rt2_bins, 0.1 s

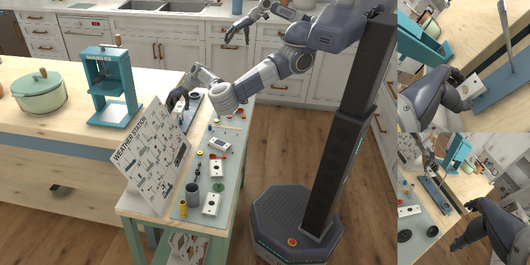R 584 -116 1118, 10 14 -99, 57 80 17, 96, tips 15 -12 123, 21 106 124, 4 106 125, -13 107 122, -28 104 102. L 573 351 929, -1 3 -100, -91 -41 -1, 53, tips 14 -11 124, 21 -80 125, 5 -79 125, -12 -75 121, -28 -76 110. Base. Camera -356 1167 1705, 56 -57 -61, -73 -69 -2

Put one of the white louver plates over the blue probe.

0 128 128 128 128 128 128 0 128 128 128 128 128 128 128 128 128 128 128 128 128 128 128 128 128 127 128 128 128 154 128 128 128 128 128 128 128 128 128 128 128 128 128 128 128 128 128 128
